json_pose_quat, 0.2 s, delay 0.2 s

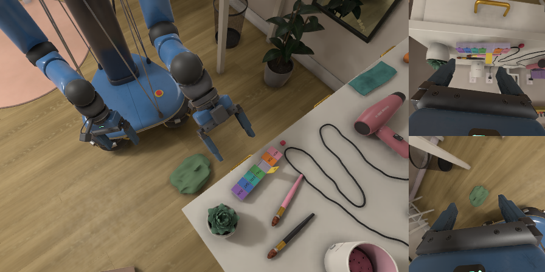R 486 -56 622, 36 14 -92, -34 -90 -27, 94. L 712 242 808, 76 24 -61, -22 97 11, 94. Camera 920 83 1395, -40 15 -90, 39 92 -2
{"right": {"position": [0.486, -0.056, 0.622], "rotation": [0.107, -0.961, 0.195, -0.166], "gripper": 0.094}, "left": {"position": [0.712, 0.242, 0.808], "rotation": [0.432, -0.077, 0.893, 0.099], "gripper": 0.094}}

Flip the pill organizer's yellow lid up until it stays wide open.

{"done": true}
